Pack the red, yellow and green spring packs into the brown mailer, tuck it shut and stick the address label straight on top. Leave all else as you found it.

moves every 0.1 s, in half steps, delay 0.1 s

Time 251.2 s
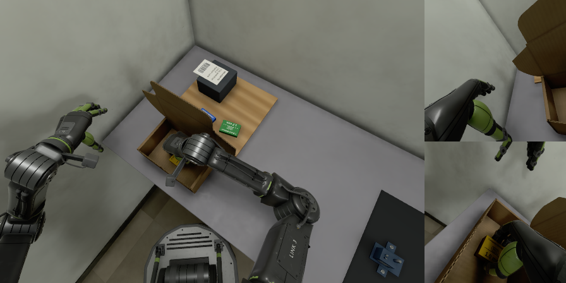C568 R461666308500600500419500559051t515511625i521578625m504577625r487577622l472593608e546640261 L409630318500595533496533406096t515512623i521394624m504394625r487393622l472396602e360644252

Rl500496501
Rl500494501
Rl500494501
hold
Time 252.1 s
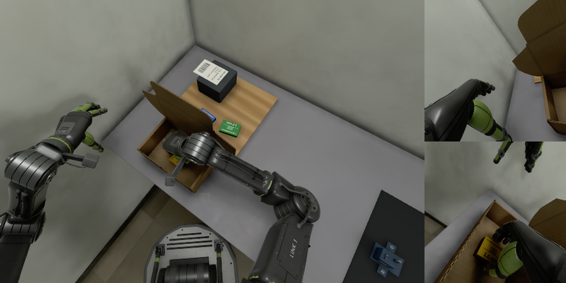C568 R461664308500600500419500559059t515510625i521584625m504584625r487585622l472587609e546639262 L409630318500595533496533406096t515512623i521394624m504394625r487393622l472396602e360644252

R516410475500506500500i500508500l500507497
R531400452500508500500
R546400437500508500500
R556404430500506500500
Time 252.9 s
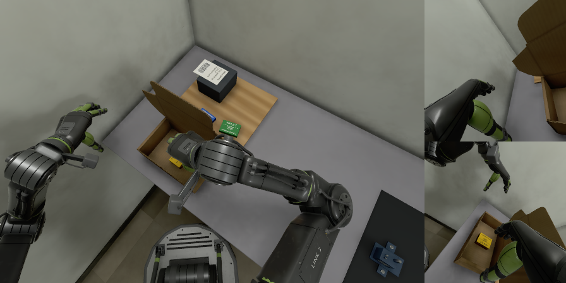C568 R478626289500600501423499564088t515495624i521598626m504598625r487598622l472597606e558621262 L410630318500594533496533406096t515512623i521394624m504394625r487393622l472396602e360644252

R591418454498498501500
R599424473500494500500
R606444507499490498500
R604472542497488499500
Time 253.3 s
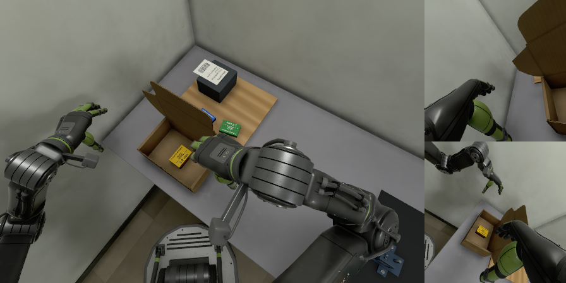C568 R497609280500600501423499563088t515495624i521598626m504598625r487598622l472597606e571611251 L410630318500594533496533406096t515512623i521394624m504394625r487393622l472396602e360644252

R582510574497486499500
R557542594500484500500
R530566604502484499500
R513578602501486497500
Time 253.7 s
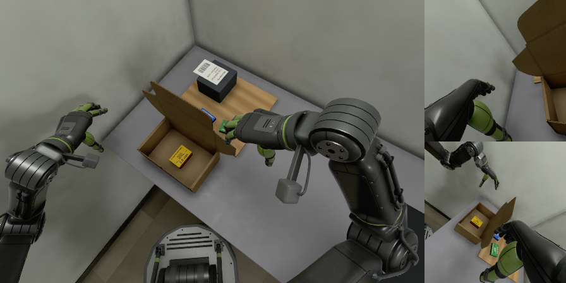C568 R515610294499600500416499555088t515495624i521598626m504598625r487598622l472597606e574613245 L410630318500595533496533406096t515512623i521394624m504394625r487393622l472396602e360644252

R497586597501486497500
R487590591502488499500
R479596584502488499500
R473600578502488499500
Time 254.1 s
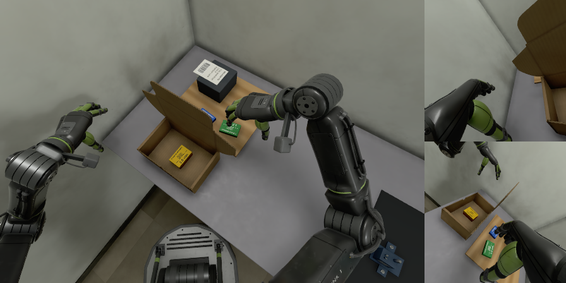C568 R516628315499600499411500546088t515495624i521598626m504598625r487598622l472597606e567621252 L410630318500595533496533406096t515512623i521394624m504394625r487393622l472396602e360644252

R467602570502490499500
R464598560502492499500
R467580545504494498500
R473556530504496498500
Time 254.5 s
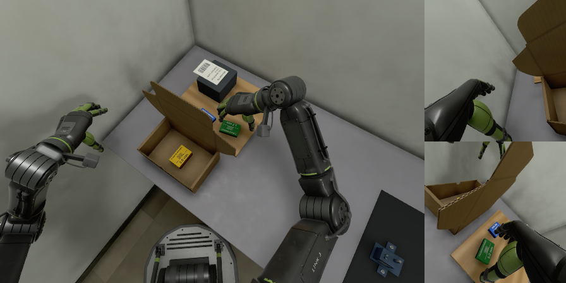C568 R510649330499600499408500539088t515495624i521598626m504598625r487598622l472597606e557629259 L410630318500595533496533406096t515512623i521394624m504394625r487393622l472396602e360644252

R484528513502498499500
hold
R497498499
hold
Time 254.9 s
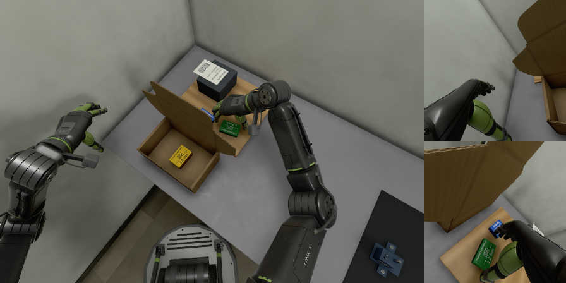C568 R507657334500600500407500537088t515495624i521598626m504598625r487598622l472597606e553632261 L410630318500594533496533406096t515512623i521394624m504394625r487393622l472396602e360644252

R497500499
R498518496
R498538496
R498544496
R499538498t500505500i500496500m500495500r500496500l500495502
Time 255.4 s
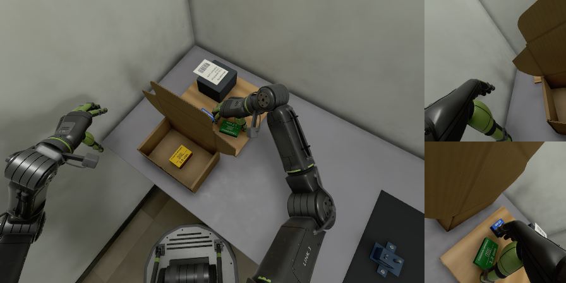C568 R507662334500600500407500537088t515495624i521598626m504598625r487598622l472597606e553633260 L410630318500595533496533406096t515512623i521394624m504394625r487393622l472396602e360644252

R499528498
R499516498t500504500i500496500m500495500r500496500l500495502
R499506498t500504500i500497500m500495500r500496500l500494501
Rt500504500i500496500m500495500r500496500l500496500
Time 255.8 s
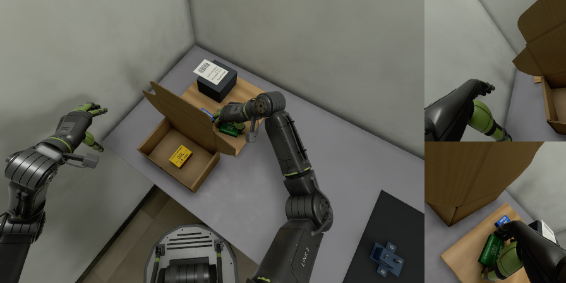C568 R506669334500600500407500537079t515500625i521594626m504593625r487594622l473590609e552636259 L410630318500595533496533406096t515512623i521394624m504394625r487393622l472396602e360644252

Rt500504500m500495500r500496500l500498500
Rt500504500i500497500m500495500r500496500l499502499
Rt500504500i500496500m500495500r500496500l499503498
Rt500499500m499500500r500496500l499503498
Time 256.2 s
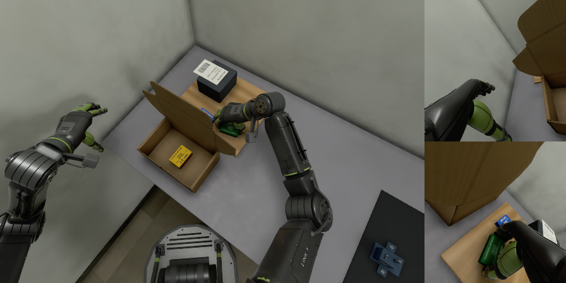C568 R506669334500600500407500537070t515504625i521590626m504588625r487590622l474583611e552636259 L410630318500595533496533406096t515512623i521394624m504394625r487393622l472396602e360644252

Ri500496500m500501500r500495500l499508498
Ri500496500r500495500
Ri500496500r500499500
R499496498t500504500i500501500m500499500
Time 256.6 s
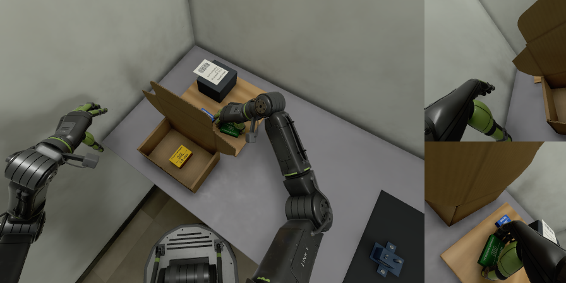C568 R506669334500600500407500537069t515502625i521585626m504587625r487584622l473588609e552636259 L410630318500595533496533406096t515512623i521394624m504394625r487393622l472396602e360644252

R499494498t500512500i500498500m500497500r500499500
Rt500518500i500494500m500495500l500499500
Rt500517500i500491500
Rt500517499i499489499m500494499r500497499
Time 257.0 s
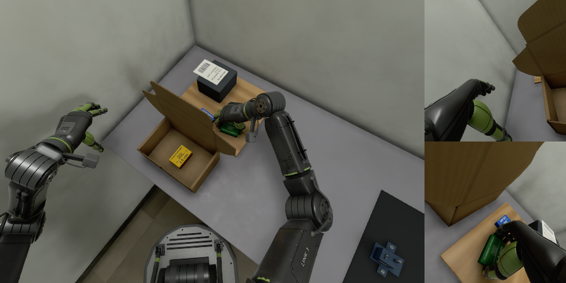C568 R506668334500600500407500537066t516505624i521586626m504586625r487585622l472590609e552636259 L410630318500595533496533406096t515512623i521394624m504394625r487393622l472396602e360644252

Rl500498500
hold
Rr500496500
R499496498l500499500
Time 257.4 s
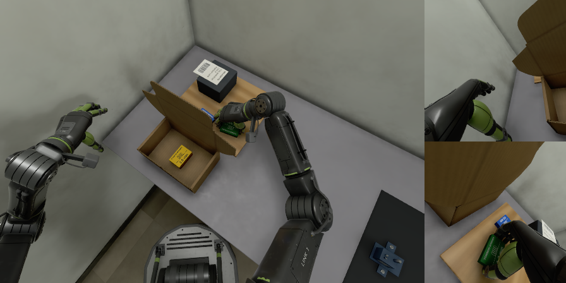C568 R506668334500600500407500537064t516505624i521585625m504585625r487584621l472587609e552636259 L410630318500595533496533406096t515512623i521394624m504394625r487393622l472396602e360644252

R498486496
R500474496
R504454495t499518499i500491500m500496500r501497500l500498500
R509434491
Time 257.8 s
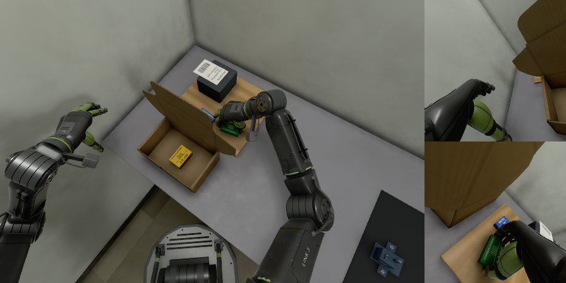C568 R507665334500600500407500537064t516505624i520584625m504585625r487584621l473586609e553635259 L410630318500595533496533406096t515512623i521394624m504394625r487393622l472396602e360644252

R520414478500502500500
R533402464499504498500
R543396453499504498500l500499500e543456482
R545396444499504498500
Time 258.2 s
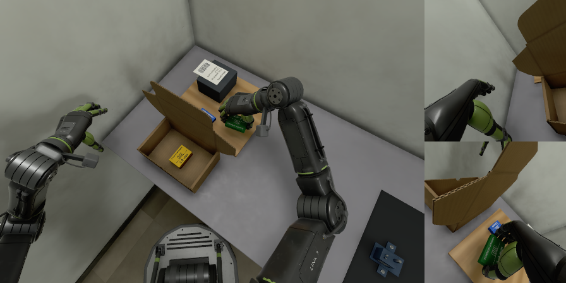C568 R511649330500600500408500538064t515505624i521585626m504585625r488584622l473584609e557629259 L410630318500595533496533406096t515512623i521394624m504394625r487393622l472396602e360644252

R541398436498504501500
R533400430498506501500
R525404423497506499500l500499500
R517406416499506498500
